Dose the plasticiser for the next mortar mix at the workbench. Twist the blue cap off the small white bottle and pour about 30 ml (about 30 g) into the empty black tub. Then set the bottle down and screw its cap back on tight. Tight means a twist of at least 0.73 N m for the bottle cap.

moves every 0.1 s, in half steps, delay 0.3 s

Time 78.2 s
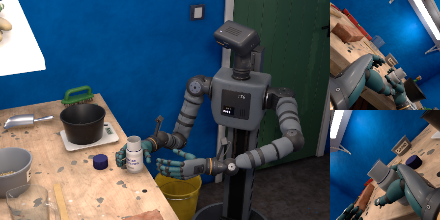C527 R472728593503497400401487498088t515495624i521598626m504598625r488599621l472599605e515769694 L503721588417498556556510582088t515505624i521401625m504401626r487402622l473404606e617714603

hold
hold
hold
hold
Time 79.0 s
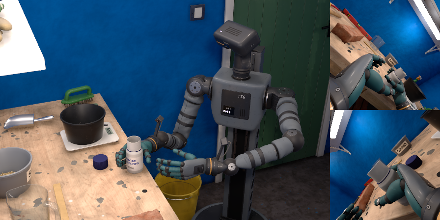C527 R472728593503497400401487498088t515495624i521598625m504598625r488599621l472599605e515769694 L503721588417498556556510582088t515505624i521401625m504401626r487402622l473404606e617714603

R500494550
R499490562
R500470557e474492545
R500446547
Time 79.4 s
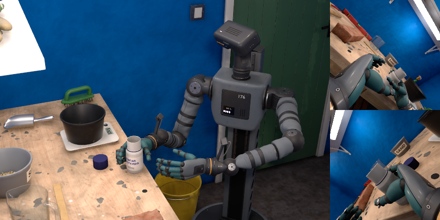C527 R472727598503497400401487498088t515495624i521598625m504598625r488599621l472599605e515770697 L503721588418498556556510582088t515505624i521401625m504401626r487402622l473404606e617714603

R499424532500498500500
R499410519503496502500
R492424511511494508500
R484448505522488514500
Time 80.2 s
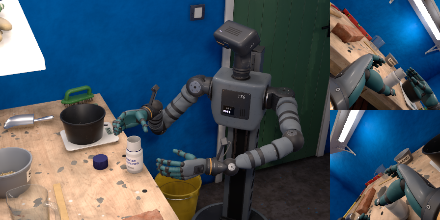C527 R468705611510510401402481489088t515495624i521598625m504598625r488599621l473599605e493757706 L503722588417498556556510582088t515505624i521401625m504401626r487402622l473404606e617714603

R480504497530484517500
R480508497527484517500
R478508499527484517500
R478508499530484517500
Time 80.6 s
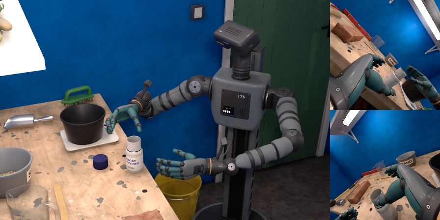C527 R463706611518533408408473472088t515495624i521598625m504598625r488599621l473599605e480741715 L503721588417498556556510582088t515505624i521401625m504401626r487402622l473404606e617714603

R478506499530486517500
R480508497527486517500
R480510497529484519500
R481510496530484517500
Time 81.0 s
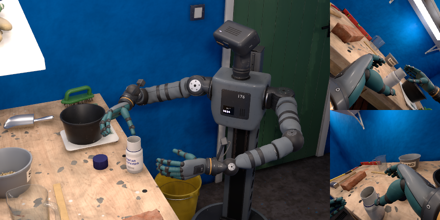C527 R458709611523555420416470455088t515495624i521598625m504598625r488599621l473599605e474726719 L503721588417498556556510582088t515505624i521401625m504401626r487402622l473404606e617714603

R481508496530484517500
R484508495529484519500t500502500i500499500m500498500r500498500l500499501
R484508495529484519500t500505500i500495500m500495500r500495500l500496502
R482508494529486519500t500505500r500494500
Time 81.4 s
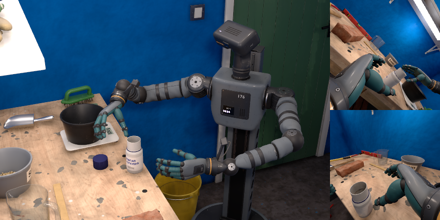C527 R453712610524572435425471440088t515495624i521598625m504598625r488599621l473599605e472721713 L503721588417498556556510582088t515505624i521401625m504401626r487402622l473404606e617714603

R481508496529486519500t500505500i500496500m500495500r500495500 L492500507
R481510496527484517500t500504500i500499500m500499500l500497501 L477504511
R481510496527484517500t500516501i500493501m500495500l500498501 L464508516
R482510494529484519500t500502500i500499500m500499500 L454510518499500502500
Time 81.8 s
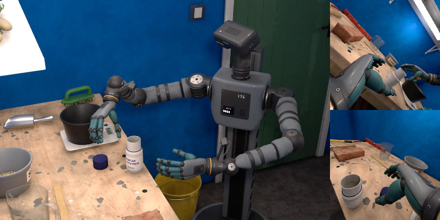C527 R448715610519589459438478424079t515500624i521593626m504594625r488594621l473595607e471718701 L502722588417498556556510582088t515505624i521401625m504401625r487402622l473404606e617714603

R484512495529486519500t500498500 L451510519
R484514495529486519500 L451510519
R485528497525486516500 L461508516
R490544497521488513500 L471506513
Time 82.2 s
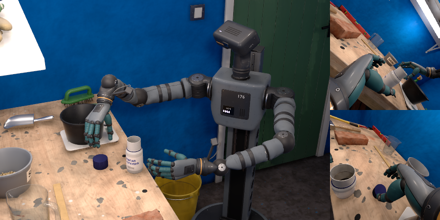C527 R443717609512597478450487415065t515510625i521589626m504590625r488592621l472593608e472712690 L495723590418498557556510582088t515505624i521401625m504401626r487402622l473404606e609717604

R496546499511494508500 L484504508
R500540500 L496500505
R503524502
hold
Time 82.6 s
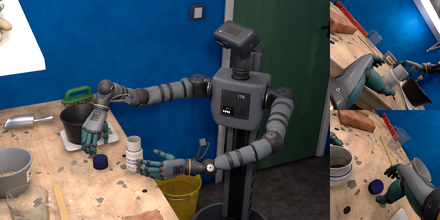C527 R439726609501600500460500408074t515503625i521592626m504591625r488592621l473593608e474709683 L484726593418498557556511582088t515505624i521401625m504401626r487402622l473404606e599719608

R504500501
hold
hold
R503498502
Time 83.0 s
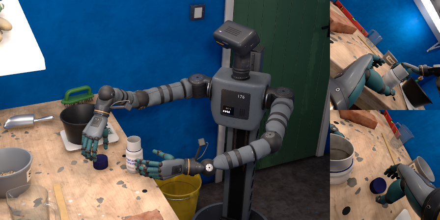C527 R438730609500600500460500408074t515503625i521592626m504591625r488592621l473593608e474712684 L484726593418498557556511582088t515505624i521401625m504401626r487402622l473404606e598719608

R503502502 L498500506
R503514502 L485502517
R502528501 L470502527t500496500i500504500m500504500r500504500l500505502
R502536501 L460502535t500490500i500510500m500510500r500510500
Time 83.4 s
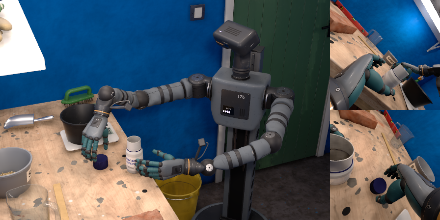C527 R438730609500600500460500408074t515503625i521592626m504591625r488592621l473593608e474712684 L484726593417498556556510582088t515505624i521401625m504401626r487402622l473404606e599719608

R504536501t500503500i500496500m500495500r500495500l500496501 L454504538t500496501i500502501m500501500r500505500l500501501
R504532501 L453504540t501481501i500509501m500505500r500505500l499500500
R504522501t500503500i500496500 L456504537t500498500i500503500m500503500r500502500l500501500
R504510501t500502500i500499500m500499500 L465502531t500501499i500500499r500503500l500502501
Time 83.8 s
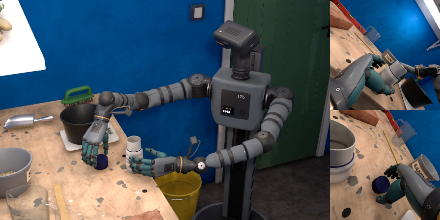C527 R438737609500600500460500408074t515503625i521592626m504591625r488592621l473593608e474715685 L476727599418498557556511582076t515499625i521408626m504408626r488408622l473410609e593721611

Rt500515500i500493500m500496500 L478500523t500504499i500500499m500504500r500502500
Rt500501500i500499500m500499500 L492500511t500494500i500502500
Rt500510500i500494500m500497500 Lt502472497i500515500m500507499l500502501
R503498502t500494500i500502500m500502500 Lt503456490i500524498m500513498
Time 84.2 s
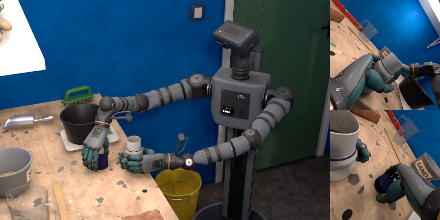C527 R438741608500600500460500408066t515506625i521587626m504587625r488587621l473589609e474718687 L467728606418498557556511582067t515493625i521411626m504410626r488411622l473410609e582722618

Rt500502500i500496500m500495500r500495500l500494500 Lt503462489i500523497m500514498r500508500
Rt500502499i500495500 Lt503465485i500522494m500514497r500510500l500503501
Rt500502499i500496500r500495500l500494500 Lt502471488l500505501
Rt500498500i500499500m500495500r500495500l500494500 Lt501473489i499517497m500504499l500506502
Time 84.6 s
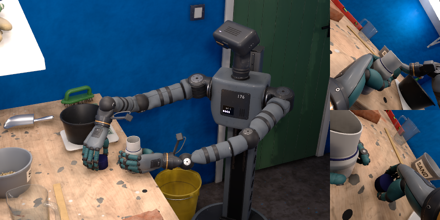C527 R438741608500600500460500408057t515512625i521584626m504585625r488587621l473589609e474718687 L465728607418498557556511582034t517471622i521424625m504421624r488412622l472410609e580722619

Rt500498500m500495500r500495500l500494500 Lt501474490i499514498
Rm500495500r500495500l500494500 Ll500504501
Rm499500500r500495500 Lt501472489l501503501
Rt501517498i500492499m500497499r500496500
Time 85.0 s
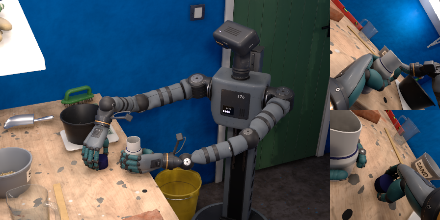C527 R438741608500600500460500408053t515512624i521581626m504578625r488580621l473580609e474718687 L465728607418498556556510582024t517469621i520428623m504432622r488422622l472412610e580722619

Rt503537492i500481497m500492498
Rt505551481i500473493m501485495
Rt504548482i499472493
Rt504549480i499469491m501481494r500497500l500497500
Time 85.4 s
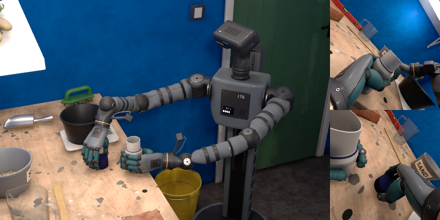C527 R438741608500600500460500408049t515514624i521579625m504577625r488574621l473576609e474718687 L465728607418498557556511582025t517469621i520428623m504431622r488422622l472411609e580722619

Ri499468491m500480494r500496500
Rt505548480l500497500 Lt500473489l502503501
hold
hold
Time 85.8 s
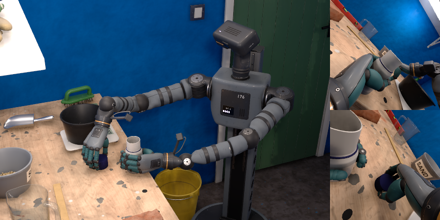C527 R438741608500600500460500408047t515517624i521579625m504578625r488573621l473574609e474718687 L465728607418498557556511582025t517469621i520428623m504431622r488422622l472411609e580722619

L506498505
hold
L506498505t499473490i501514498
hold
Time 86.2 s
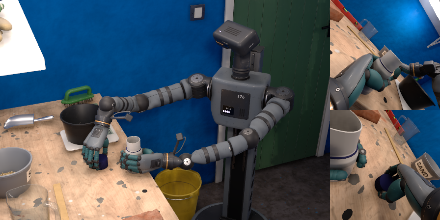C527 R438741608500600500460500408046t514517624i522579625m504578625r488570621l473572609e474718687 L465728607418498557556511582025t517469621i520428623m504431622r488422622l473410609e580722619

hold
R503480502 L506500505497500500500
R506460502500498500500 L508500506494500501500
R518442499500488500500 L506500505496500502500
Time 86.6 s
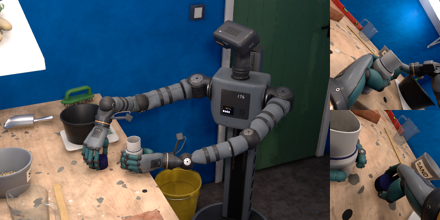C527 R438741608500600500460500408046t514517624i522579625m504578625r488570621l473572609e474718687 L465728607417498556556510582025t517470621i521428623m504431622r488422622l473410609e581722619

R532436496500476500500 L505500504
R538434496500470500500 Ll501502501
R541434495500468500500
R544436495500466500500
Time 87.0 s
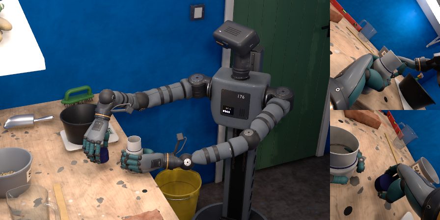C527 R441732608500600500466500406046t514517624i522579625m504578625r488570621l473572609e474714685 L465728607418499557556513582025t517470621i521428623m504431622r488422622l473410609e581723619

R544436495500466500500
R542436494500466500500t507548480m501480494 Lt498474491i500513499
R541438495500466500500
R542440496500468500500
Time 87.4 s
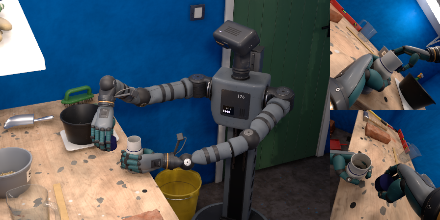C527 R449718607500600500491500400046t514517624i522579625m504578625r488570621l473572609e476707679 L465728607418499557556513582025t517470621i521428623m504431622r488422622l473409609e581723619

R542446496499468502500
R544460495499466502500
R542476496500466500500
R542488496500468500500
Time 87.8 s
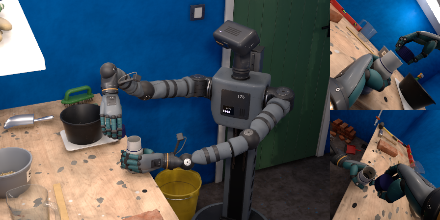C527 R458704605500600500517500401046t516517624i522579625m504577625r488570621l473572609e480696673 L465728607418499557556513582026t517470621i521427624m504431622r488422622l473410609e581723619

R542494496500468500500
R541502495500468500500 Ll501501500
R537510497500472500500
R526522499500484500500
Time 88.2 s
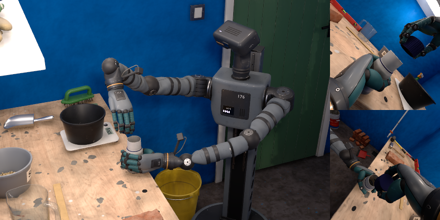C527 R466699604500600499542499409046t516517624i522579625m504577625r488570621l473572609e485688668 L465728607418499557556513582026t517470621i521427624m504431622r488422622l473410609e581723619

R515532503500494500500
R506524505
hold
R505500504500500500500
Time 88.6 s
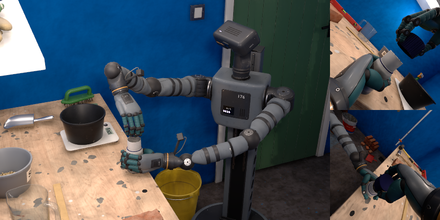C527 R472703602500600500556500417046t516517624i522579625m504577625r488570621l473572609e487688665 L465728607418499557556513582026t517470621i521427624m504431622r488422622l474409608e581723619

hold
hold
hold
hold
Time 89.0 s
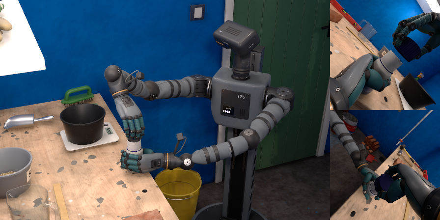C527 R472705603500600500557500418046t516517624i522579625m504577625r488570621l473572609e485693666 L465728607418499557556513582026t517470621i521427624m504431622r488422622l474409609e581723619

R506500502
R508500503
hold
hold
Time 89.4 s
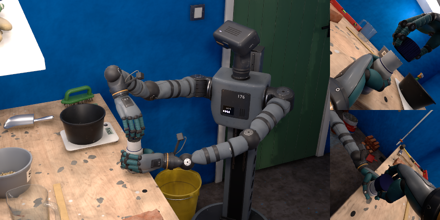C527 R472705603500600500557500418046t516517624i522579625m504577625r488570621l473572609e485693666 L465728607418499557556513582026t517470621i521427624m504431622r488422622l474409609e581723619

hold
R500506500
R496512499
R500510500 Lt498474491l500500501
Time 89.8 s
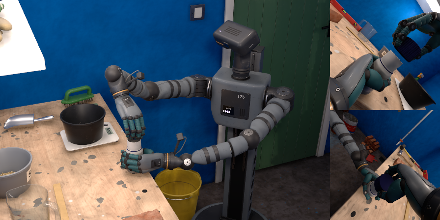C527 R472705603500600500557500418046t516517624i522579625m504577625r488570621l473572609e485693666 L465728607418499557556513582026t517470621i521427624m504431622r488422622l474409609e581723619

R503506502
R505506504
R505506504 Ll500503501
R503508502
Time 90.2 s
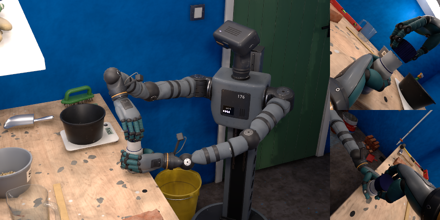C527 R471707602500600500557500418046t516517624i522579625m504577625r488570621l473572609e485693666 L465728607418499557556513582026t517470621i521427624m504431622r488422622l474409609e581723619

R503508502t504548480i498468491m501480494
R503508502
R503510502
Lt501475492
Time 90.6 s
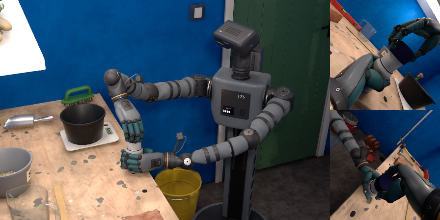C527 R471708602500600499557500418046t516517624i522579625m504577625r488570621l473572609e485695666 L465728607418499557556513582026t515470621i522427624m504431622r488422622l473410609e581723619

hold
hold
R502506501
R502502501
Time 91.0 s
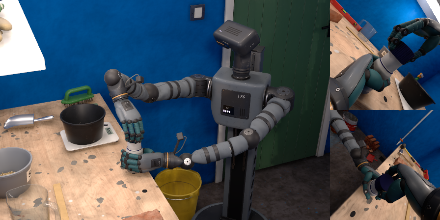C527 R472708602500600499557500418046t515517624i520579625m504577625r488570621l473572609e484696666 L465728607418499557556513582026t515470621i522427624m504431622r488422622l473410609e580722619

R502502504
hold
R501504506
hold
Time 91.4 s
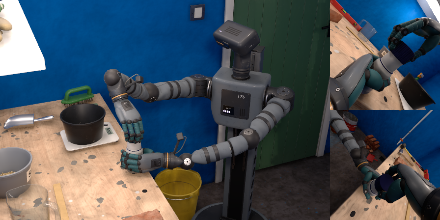C527 R471708602500600500557500418046t515517624i520579625m504577625r488570621l473572609e485695666 L465728607418499557556513582026t516470621i522427624m504431622r488422622l474410609e580722619

Lt501474492l499501500
R505500504
R505502504
R503504502 Lt502474491l500502500
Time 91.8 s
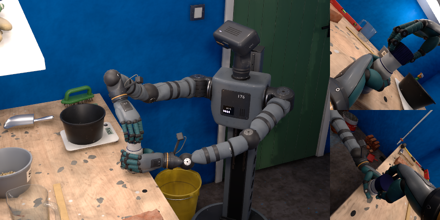C527 R471709603500600500557500418047t515517624i520579625m504577625r488570621l473572609e484696666 L465728607418499557556513582026t516470621i522427624m504431622r488422622l473410609e580723619

R504502501
hold
Li499515497l500502500
hold
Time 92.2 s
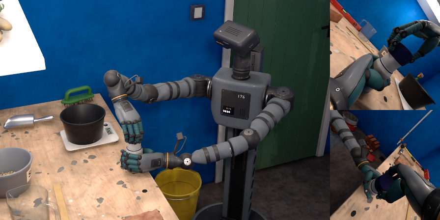C527 R471709603500600500557500418047t515517624i520579625m504577625r488570621l473572609e484697667 L465728607418499557556513582026t516470622i522427624m504431622r488422622l473411609e581723619

R505502504
R505512504 Li499514498l500502500
R503524502e491516508
R504528501
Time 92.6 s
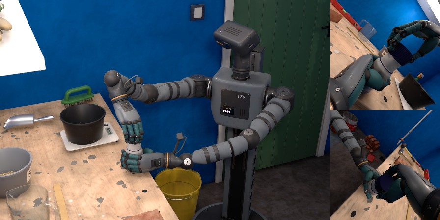C527 R471710603500600500557500418047t515517624i520579625m504577625r488570621l473572609e484697667 L465728607418499557556513582025t516469621i522427623m504431622r488422622l473414609e581723619

R503526502 Ll499502500
R503516502 Le498492503
hold
Lt502473489i499516497l500503500e493484502
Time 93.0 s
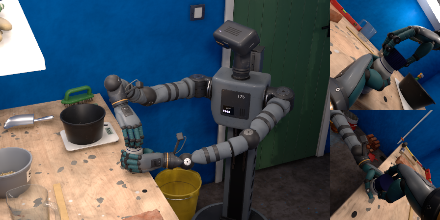C527 R471714603500600500557500418047t515517624i520579625m504577625r488570621l473572609e482700668 L465728607418499557556513582025t516469621i521427623m504431622r488422622l473416609e581723619

hold
Rt503548481 Le492482504
R503504502502506501500
R503504502502522501500 L504502501499494502500t502474491i499516498l501500500
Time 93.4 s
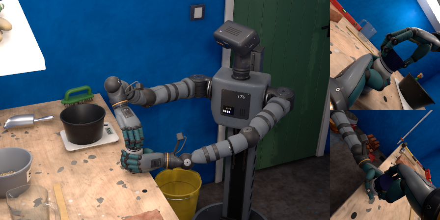C527 R471715602500600499557499418047t515517624i520579625m504578625r488570621l473572609e481702669 L465728607418499557556513582024t516469621i521427623m504431622r488422622l473419609e580720619

R502504504503542500500 L504502501499490502500
R502504504503566500500 L504502501500486500500
R502504504503582500500 L504502501498482499500
R503504502503584500500t507548480 L506500499497482500500e510544507
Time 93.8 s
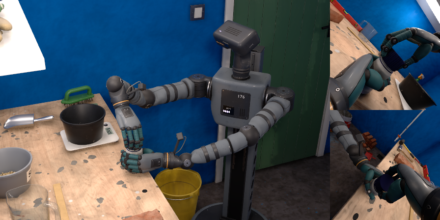C527 R471715602500600499547499412047t513517624i520579625m504578625r488570621l473572609e480704670 L465728607416498554554513583025t517469621i521427623m504431622r488422622l473419609e580719619

R502504501502582501500 L506500499499482502500t501472489l499502501e506532509
R500504503502586501500 L506498499499482502500
R500504503503594500500 L504498501497480500500t501473490
R502504501503598500500 L504500498497478500500
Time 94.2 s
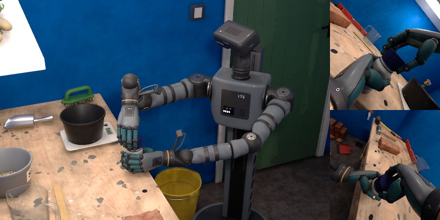C527 R472716602500600499490499400046t513517624i520579625m504578625r488570621l473572609e477710676 L465728606410499544544512589025t517469621i521427623m504431622r488422622l474419609e582727619

R502504501501598498500e522476459 L504500498499478502500e494498505
R502504501501592498500e520460465 L504500498499480502500e492504507
R500504500502580501500e520446473 L504500498497484500500e492512511
R500504500502574501500e520430483 L504500498497484500500t500473490l501501500
